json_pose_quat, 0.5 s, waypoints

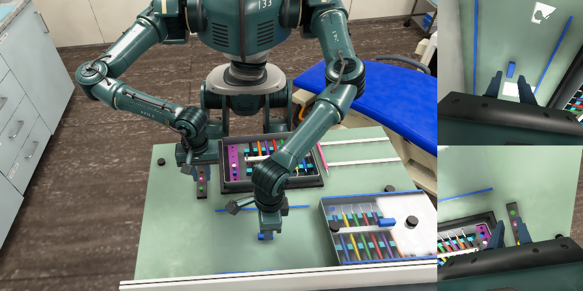R 440 -118 931, 0 0 -100, 10 -99 0, 26. L 588 62 909, 0 0 -100, -100 -8 0, 34. Base. Camera 995 27 1647, -68 -11 -72, -7 99 -8
{"right": {"position": [0.440, -0.118, 0.931], "rotation": [0.000, 0.999, 0.052, 0.001], "gripper": 0.026}, "left": {"position": [0.588, 0.062, 0.909], "rotation": [0.002, 0.735, -0.678, 0.001], "gripper": 0.034}, "base": [0.000, 0.000, 0.000]}

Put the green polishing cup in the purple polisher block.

{"right": {"position": [0.446, -0.126, 0.911], "rotation": [0.001, 0.999, 0.052, 0.003]}}
